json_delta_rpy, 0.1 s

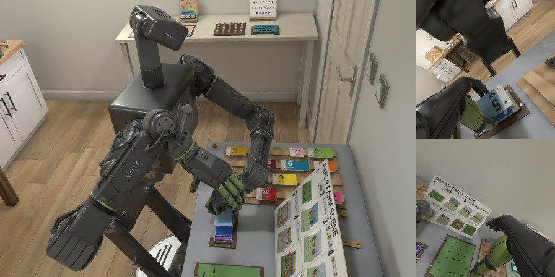R 302 -309 420, 0 0 -100, 100 0 0, 96, tips 15 -12 123, 21 106 124, 4 106 125, -13 107 122, -28 104 102. L 238 -75 67, -1 -2 -100, 99 15 -1, 55, tips 15 -11 125, 24 -81 125, 6 -80 126, -10 -41 61, -21 -40 55. Base. Camera 506 -874 1069, -27 73 -63, 95 30 -7

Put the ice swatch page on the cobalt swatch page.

{"left": {"position": {"x": 0.1, "y": 0.0, "z": -0.5}, "grip": 0.42}}
